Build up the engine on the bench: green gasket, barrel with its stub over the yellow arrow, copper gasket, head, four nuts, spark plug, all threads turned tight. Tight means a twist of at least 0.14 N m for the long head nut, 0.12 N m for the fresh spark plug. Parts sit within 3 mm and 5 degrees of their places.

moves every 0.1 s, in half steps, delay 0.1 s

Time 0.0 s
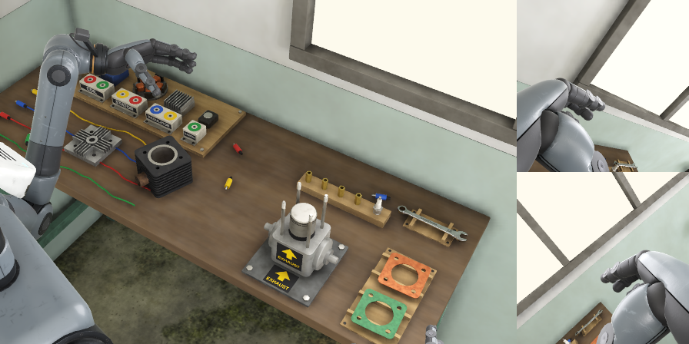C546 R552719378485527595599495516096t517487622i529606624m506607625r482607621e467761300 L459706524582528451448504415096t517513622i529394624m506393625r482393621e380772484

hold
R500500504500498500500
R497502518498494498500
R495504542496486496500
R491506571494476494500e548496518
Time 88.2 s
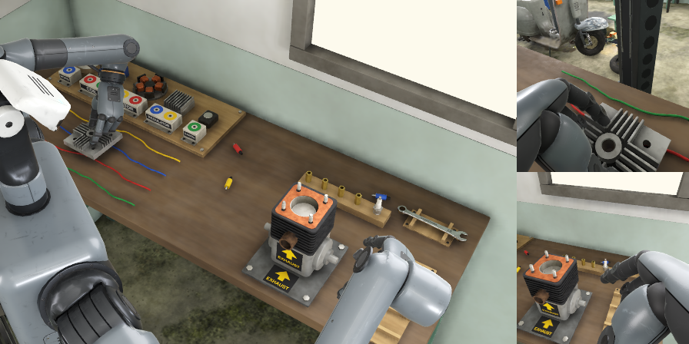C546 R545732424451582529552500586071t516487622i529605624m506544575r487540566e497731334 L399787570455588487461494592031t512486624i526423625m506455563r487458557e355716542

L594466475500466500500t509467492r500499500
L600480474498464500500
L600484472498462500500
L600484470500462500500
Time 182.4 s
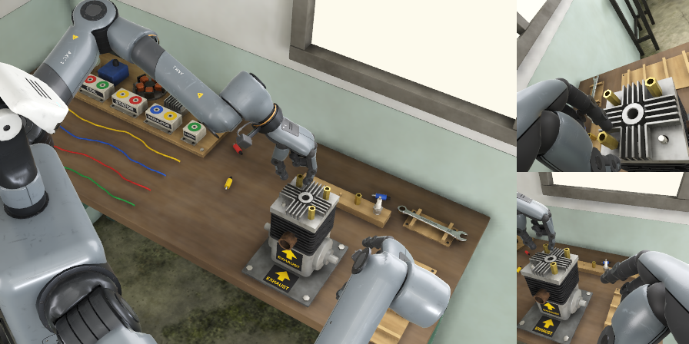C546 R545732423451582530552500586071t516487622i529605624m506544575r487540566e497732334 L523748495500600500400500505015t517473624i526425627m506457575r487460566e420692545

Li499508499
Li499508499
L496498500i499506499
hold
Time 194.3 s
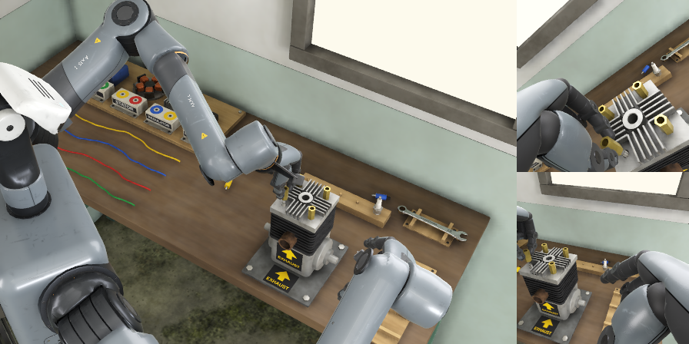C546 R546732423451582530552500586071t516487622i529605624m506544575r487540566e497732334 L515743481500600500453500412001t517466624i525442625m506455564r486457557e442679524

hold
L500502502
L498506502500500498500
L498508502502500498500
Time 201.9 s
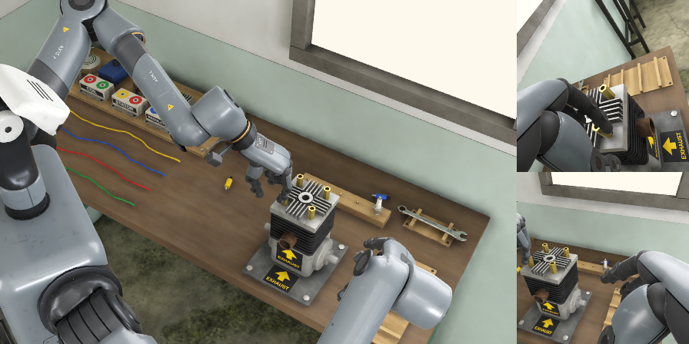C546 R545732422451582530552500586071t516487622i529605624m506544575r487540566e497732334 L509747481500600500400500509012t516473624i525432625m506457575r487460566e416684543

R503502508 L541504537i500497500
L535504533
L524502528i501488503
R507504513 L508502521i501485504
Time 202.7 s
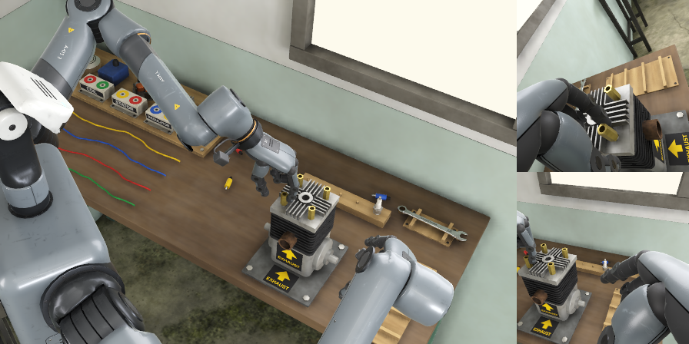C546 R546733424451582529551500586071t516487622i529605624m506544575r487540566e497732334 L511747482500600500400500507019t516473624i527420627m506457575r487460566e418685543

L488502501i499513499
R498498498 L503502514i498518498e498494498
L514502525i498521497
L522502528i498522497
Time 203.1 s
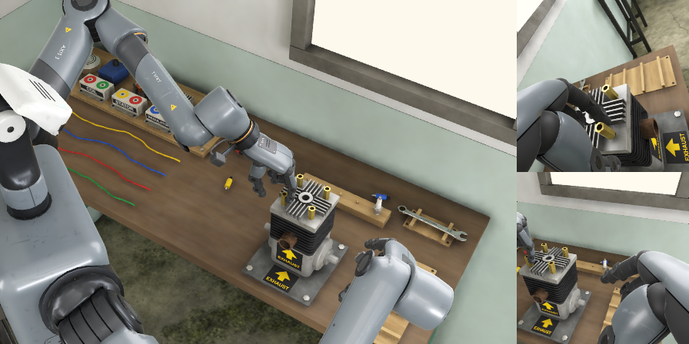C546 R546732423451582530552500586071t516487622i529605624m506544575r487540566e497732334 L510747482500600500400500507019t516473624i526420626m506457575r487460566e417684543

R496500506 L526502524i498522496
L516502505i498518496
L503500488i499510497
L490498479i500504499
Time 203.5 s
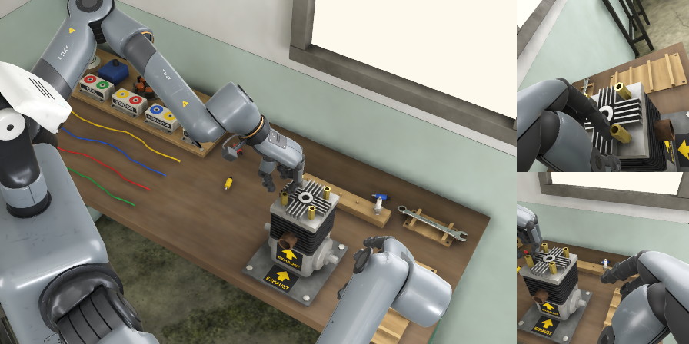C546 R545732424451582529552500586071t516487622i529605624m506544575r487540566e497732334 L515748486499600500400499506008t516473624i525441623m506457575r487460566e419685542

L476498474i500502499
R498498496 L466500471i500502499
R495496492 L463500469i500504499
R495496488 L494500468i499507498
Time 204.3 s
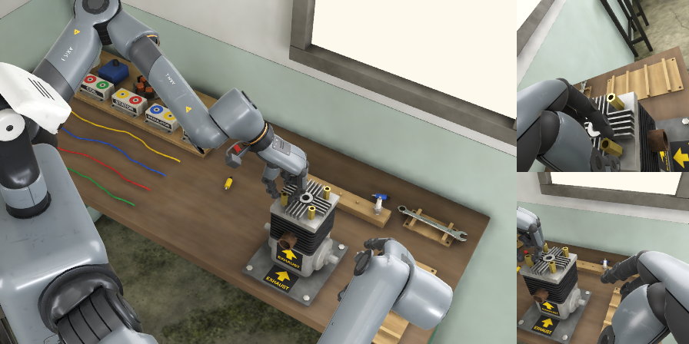C546 R546732423451582530552500586071t516487622i529605624m506544575r487540566e497732334 L516748482499600500400499506009t516473624i525440623m506457575r487460566e423684541

R497498508 L497500510i500494502
R499500510 L497500508
L498500502500498500500i500496501
L500500500i500498500
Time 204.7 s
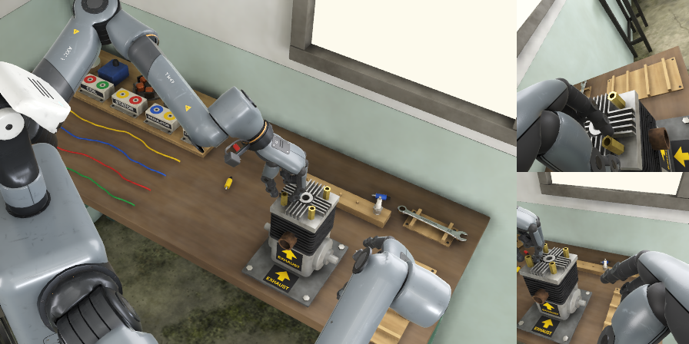C546 R545732424451582529552500586071t516487622i529605624m506544575r487540566e497732334 L516748482500600500400500507011t516473624i525436625m506457575r487460566e422685541

L495498510
R498498500 L486498523500502498500
R498498500 L477498512
L471500492
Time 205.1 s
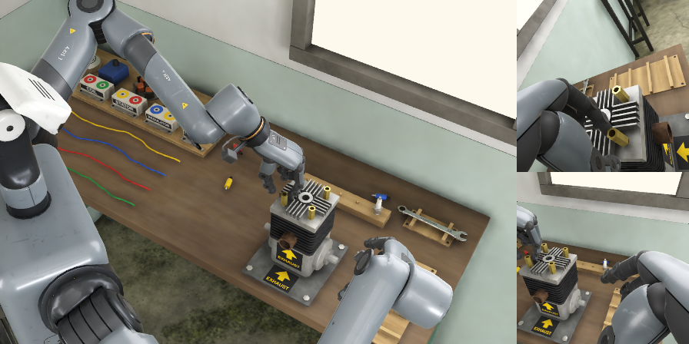C546 R546732423451582530552500586071t516487622i529605624m506544575r487540566e497732334 L514748485500600500400500507011t516473624i525434625m506457575r487460566e419685542

L471500484
L471500482i499507499
L475500488i499513498
L482502495i498519497
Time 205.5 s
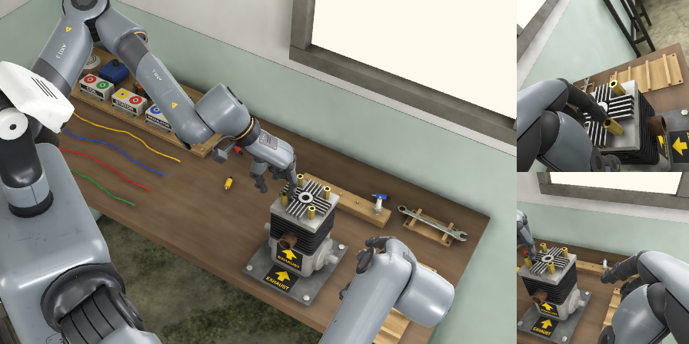C546 R546733424451582529552500586071t516487622i529605624m506544575r487540566e497732334 L510747485501600500400501505019t516473624i527419627m506457575r487460566e416685544

L494502504i498524496
R494496498 L505502512i498527495
L515502513i498527494
L525500506i498517495e517496493
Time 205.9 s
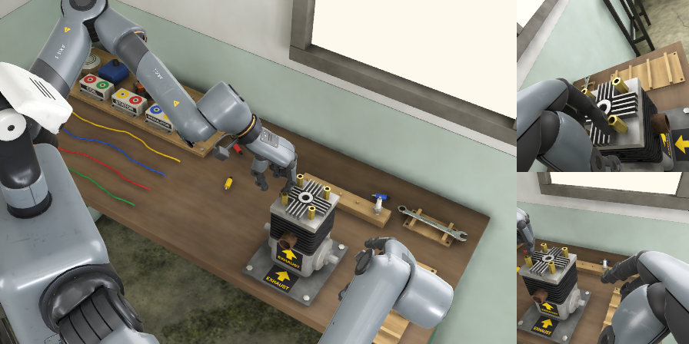C546 R546733423451582530552500586071t516487622i529605624m506544575r487540566e497732334 L511748486501600500400501506012t516473624i525433625m506457575r487460566e415685544

L522500496i500497501
L509500487i501489504
L489500483i501488504
L475498482i501492502
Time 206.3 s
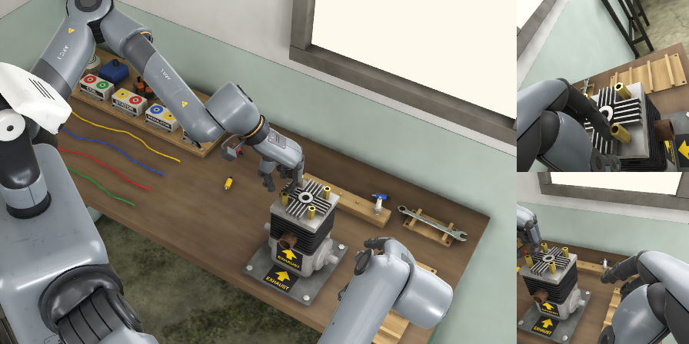C546 R546732423451582530552500586071t516487622i529605624m506544575r487540566e497732334 L514748486500600500400500507008t516473624i525440624m506457575r487460566e418685543

L469500482i500495501
L466502481
L475502484i499507499
R497498492 L485504487i499513498
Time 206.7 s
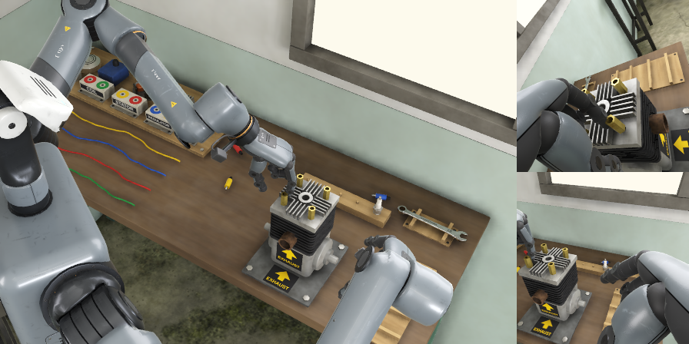C546 R546733424451582529552500586071t516487622i529605624m506544575r487540566e497732334 L510747486501600500400501504018t516473624i526422627m506457575r487460566e415685544

L496504494i498517497
L506504504i498519497
L519504507i498518496
R498498500 L527500506i499512497
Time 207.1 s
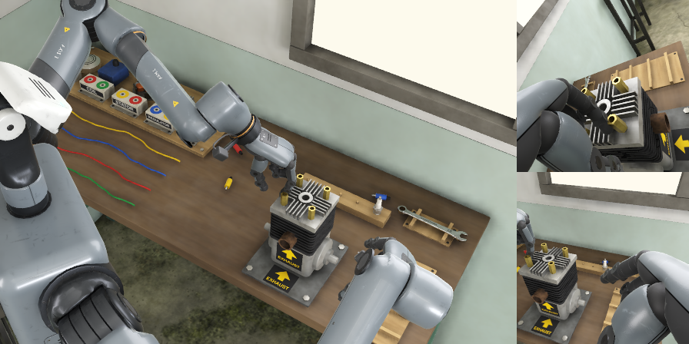C546 R546732423451582530552500586071t516487622i529605624m506544575r487540566e497732334 L511748487500600500400501506011t516473624i525436625m506457575r487460566e415685544

L520500498i500504499
L505502490i500495502
R498500502 L487500485i501492502e498490496
L475498482i501492502e490490499
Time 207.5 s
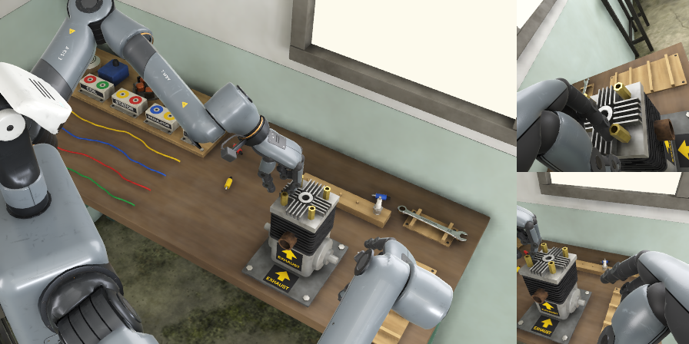C546 R546732423451582530552500586071t516487622i529605624m506544575r487540566e497732334 L515748486500600500400500507007t516473624i525442623m506457575r487460566e419686543

L468500480i500495501
R500498496 L468500478
L475502482
R497498490 L485502485i499510499
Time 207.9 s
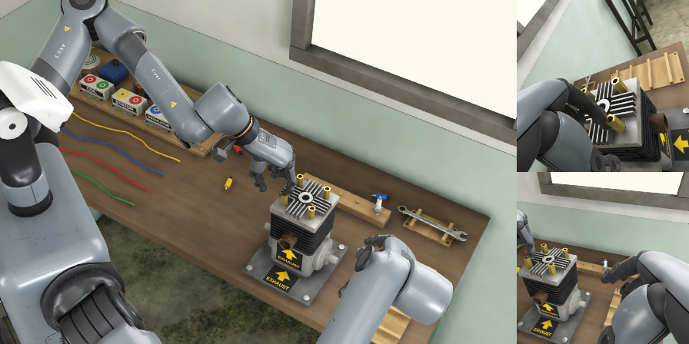C546 R546733425451582529552500586071t516487622i529605624m506544575r487540566e497732334 L510748486501600500400501504017t516473624i526424626m506457575r487460566e415684544

L498502494i499514498
L508504501i498516498
L518504505i499515497
R498500500 L527500506i499510497
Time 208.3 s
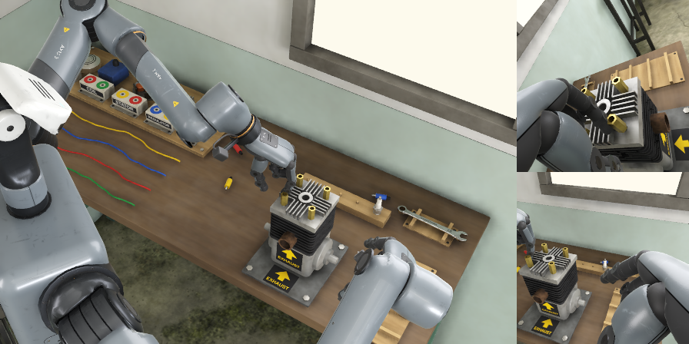C546 R546732423451582530552500586071t516487622i529605624m506544575r487540566e497732334 L511748487500600500400500506011t516473624i525434625m506457575r487460566e415685544

L520500500
L505500490i500497501
R500500502 L487500485i500494502
R498498502 L475498482i500494502
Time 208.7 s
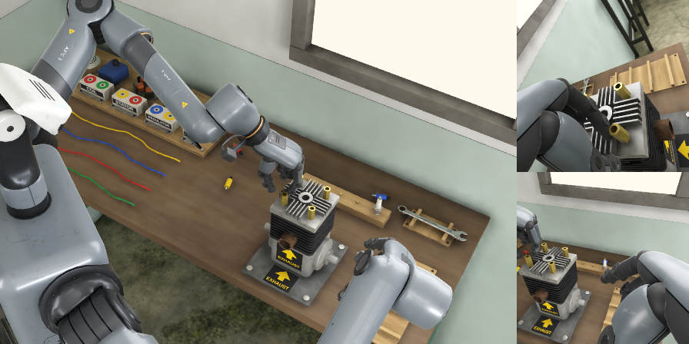C546 R546732423451582530552500586071t516487622i529605624m506544575r487540566e497732334 L514748486500600500400500507009t516473624i525439624m506457575r487460566e419685543

R498498500 L469500482i500496501
R498498496 L466502481
L475502482i499507499
L483504487i499512498
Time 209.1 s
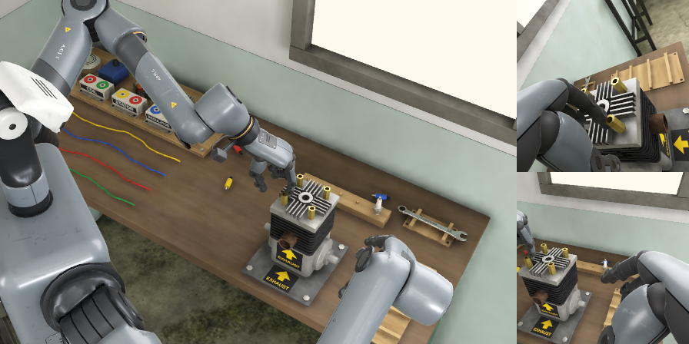C546 R546733424451582529552500586071t516487622i529605624m506544575r487540566e497732334 L510748486501600500400501504017t516473624i526422627m506457575r487460566e415685544

R495498492 L496504494i498516497e502496498
L506504504i498519497e504496498
L519502507i498518497e512500497
L527502506i499511497e518502495
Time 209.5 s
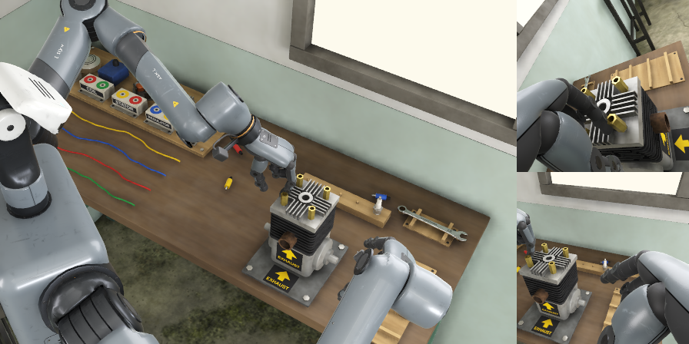C546 R545732423451582530552500586071t516487622i529605624m506544575r487540566e497732334 L511748487501600500400501506011t516473624i525436625m506457575r487460566e415685544

R502500502 L520500498
L505500490i500495501
L487500485i501492503
L473500482i501491503
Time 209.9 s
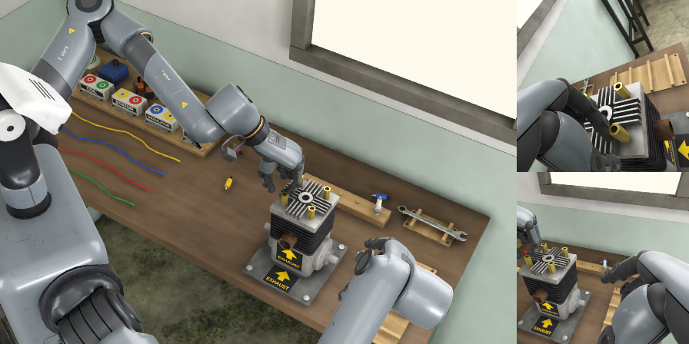C546 R546732423451582530552500586071t516487622i529605624m506544575r487540566e497732334 L514748486500600500400500507008t516473624i525441623m506457575r487460566e419685543

L469500482i500494502
L472502478i500499500
R498500494 L504504480
L537504481i499508498
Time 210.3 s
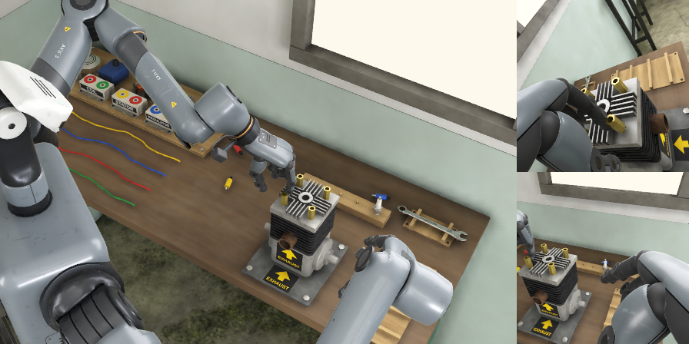C546 R546732424451582529552500586071t516487622i529605624m506544575r487540566e497732334 L511748486501600500400501504015t516473624i526426626m506457575r487460566e416685544

R499498492 L535502483i499507499
R502500494 L517500493i499505499
L502500502i500501500
R496498506 L496500506
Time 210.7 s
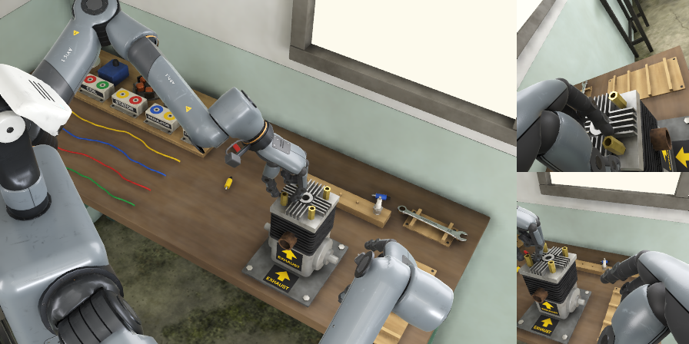C546 R546732422451582530552500585071t516487622i529605624m506544575r487540566e497732334 L517748483500600500400500507011t516473624i525435625m506457575r487460566e422686542

hold
R500500502
L500500500
hold
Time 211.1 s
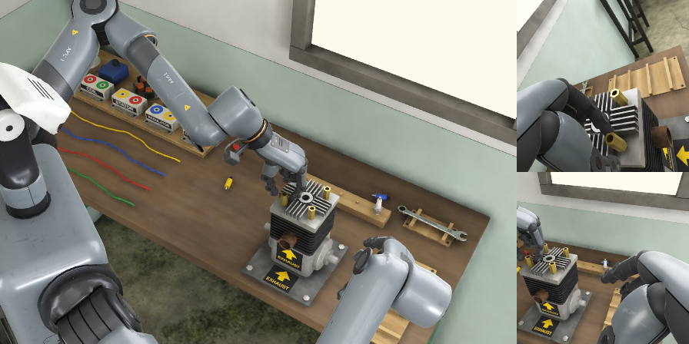C546 R546732423451582530552500586071t516487622i529605624m506544575r487540566e497732334 L516748484500600500400500507011t516473624i525435625m506457575r487460566e421686542

R500500498 L494498504
L487496507
L482496503
L481498493e490490501
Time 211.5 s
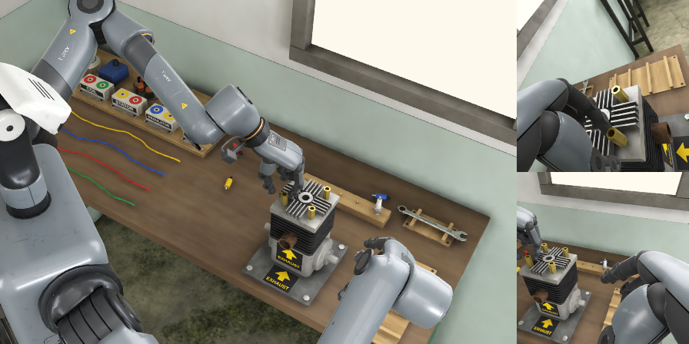C546 R546732423451582530552500586071t516487622i529605624m506544575r487540566e497732334 L514748485500600500400500507012t516473624i525434625m506457575r487460566e420686543

L479500488
L477500484i499505499
R496498498 L475500486i499510498
L475500490i499515498
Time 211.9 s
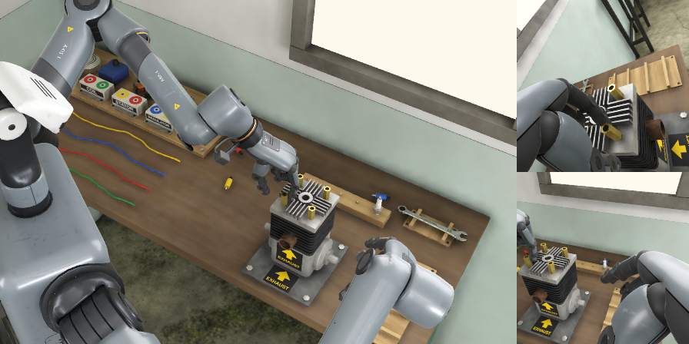C546 R546733423451582530552500586071t516487622i529605624m506544575r487540566e497732334 L511747483501600500400501506017t516473624i526422626m506457575r487460566e417684543

L480502498i498519497
L485502507i498523496
L494502521i498522495
R499498508 L504500526
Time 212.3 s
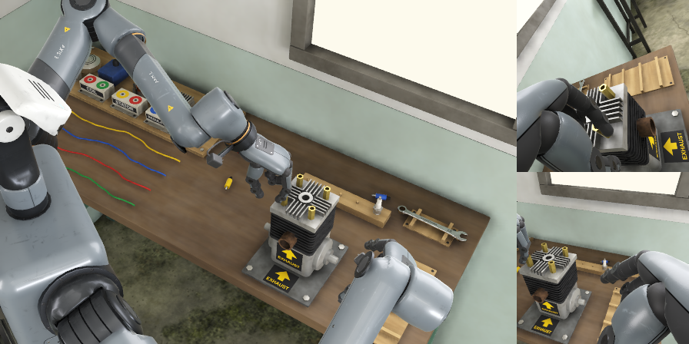C546 R546732422451582530552500586071t516487622i529605624m506544575r487540566e497732334 L508747482501600500400501507009t516473624i525439624m506457575r487460566e416684543

L516502521i500496501
R502502498 L523502514i501491503
L523500506i501491503
L520500498i501492502
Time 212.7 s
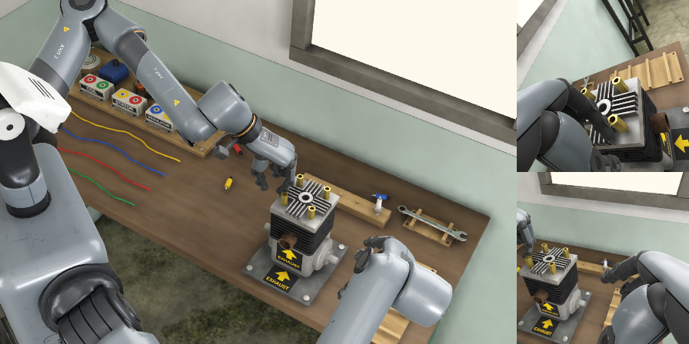C546 R546732424451582529552500586071t516487622i529605624m506544575r487540566e497732334 L511748487500600500400500507008t516473624i525441623m506457575r487460566e415685544

R500498498 L513500493i500495501
R500500498 L505500490i500499500
L495498486
R498500502 L485498487
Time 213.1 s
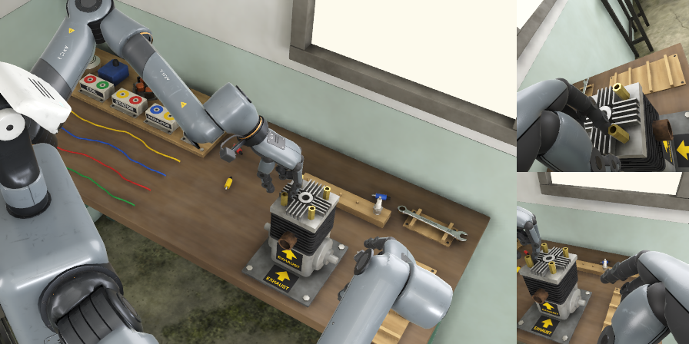C546 R546732423451582530552500586071t516487622i529605624m506544575r487540566e497732334 L514748485500600500400500507012t516473624i525433625m506457575r487460566e419685543

L479500486i500503499
L475500484
L475500488i499510498
L475502492i499515498
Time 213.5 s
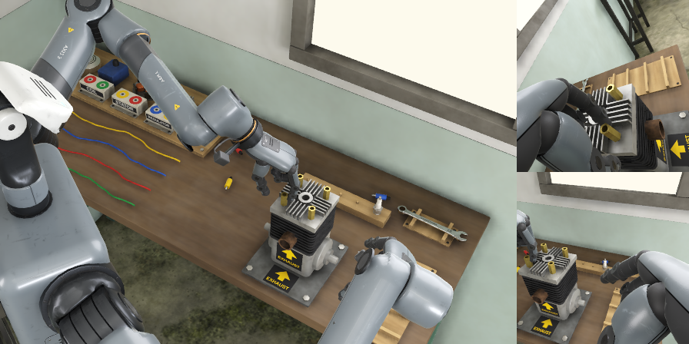C546 R546733423451582530552500586071t516487622i529605624m506544575r487540566e497732334 L511748483501600500400501506017t516473624i526422626m506457575r487460566e418685543

L480502502i498519497
L487502511i498521496
L496502522i498518496e490494501
R500500506 L504502524i499506498
